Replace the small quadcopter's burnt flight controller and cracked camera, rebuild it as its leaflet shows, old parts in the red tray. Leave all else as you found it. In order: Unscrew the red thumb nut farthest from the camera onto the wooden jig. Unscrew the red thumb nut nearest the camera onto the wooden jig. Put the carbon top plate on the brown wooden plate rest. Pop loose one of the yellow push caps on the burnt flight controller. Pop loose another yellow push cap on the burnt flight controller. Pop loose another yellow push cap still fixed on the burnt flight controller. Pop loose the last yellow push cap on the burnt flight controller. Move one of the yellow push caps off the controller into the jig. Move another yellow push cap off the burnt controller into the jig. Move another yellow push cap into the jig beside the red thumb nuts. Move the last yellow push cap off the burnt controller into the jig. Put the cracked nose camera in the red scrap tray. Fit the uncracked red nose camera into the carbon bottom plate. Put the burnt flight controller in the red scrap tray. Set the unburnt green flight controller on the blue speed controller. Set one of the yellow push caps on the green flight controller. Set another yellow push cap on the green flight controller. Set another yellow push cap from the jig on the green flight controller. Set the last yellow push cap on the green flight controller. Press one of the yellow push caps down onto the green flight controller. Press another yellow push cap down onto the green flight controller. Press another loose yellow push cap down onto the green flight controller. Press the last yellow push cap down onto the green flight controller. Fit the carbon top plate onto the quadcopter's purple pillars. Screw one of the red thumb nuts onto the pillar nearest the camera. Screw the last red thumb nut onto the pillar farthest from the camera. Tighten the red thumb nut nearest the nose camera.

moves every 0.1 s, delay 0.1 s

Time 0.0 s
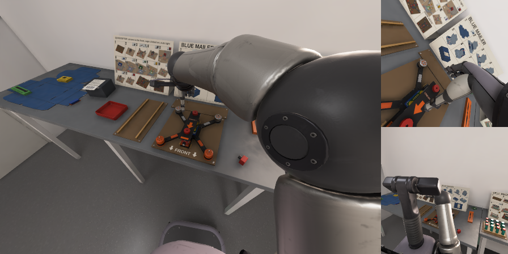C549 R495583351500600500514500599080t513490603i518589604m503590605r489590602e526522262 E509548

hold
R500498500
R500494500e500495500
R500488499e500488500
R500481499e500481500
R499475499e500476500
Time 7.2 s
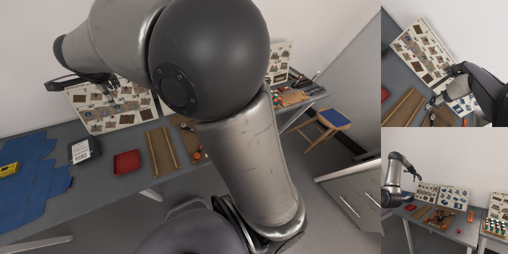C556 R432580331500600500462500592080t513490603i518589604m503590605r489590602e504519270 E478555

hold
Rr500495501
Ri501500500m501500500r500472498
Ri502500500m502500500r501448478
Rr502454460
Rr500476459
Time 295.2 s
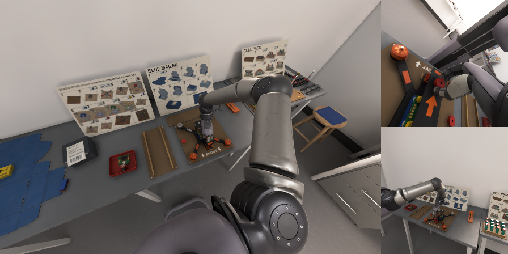C556 R523652331500600500508500400018t513523604i520554605m505554605r491535548e554561312 E478555

R500498498501563500500
R499498498500573500500
R499498499500578500500
R499498499499580500500
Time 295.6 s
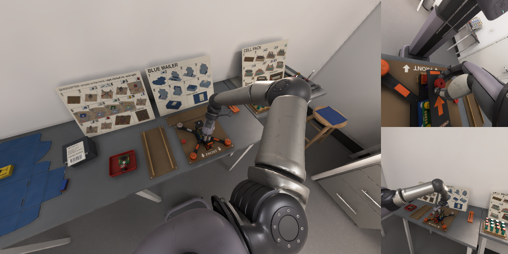C556 R524652331500600501452501412018t511523604i521553605m505554606r491536547e565560308 E478555

R498498499499581501500e544487464
R498498498500581501500t504514497m500492497r500501500
R498498499500581501500
R498498499500581501500
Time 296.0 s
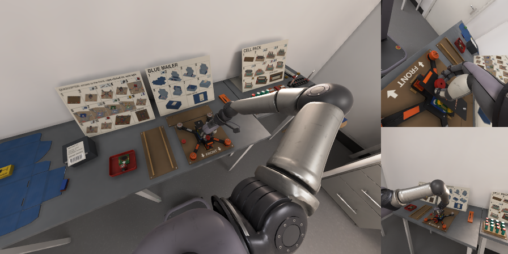C556 R523652331501600500402501479018t510523604i521553605m506554606r491536547e579557298 E478555

R499498499500581501500
R500498499500581500500t504515495i499496499m499494497
R500498499500581499500e476484512
R501499499500580499500t505516495i499497499
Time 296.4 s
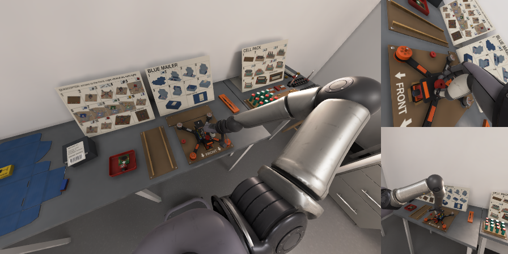C556 R522652332499600499421500561018t510522605i520552605m506553605r491536547e578549294 E478555

R501499498500580498500
R501499498500580498500
R500499498500580498500
R499499498500580498500
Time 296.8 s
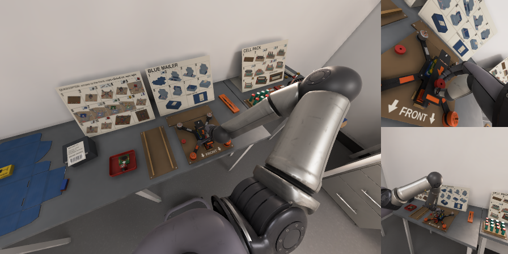C556 R523652332498600499496500600018t511523604i520553605m505554605r491536547e570548301 E478555

R499499497500580498500
R498499497500580499500
R497499497500580499500e472521517
R497499497500580499500i499494498
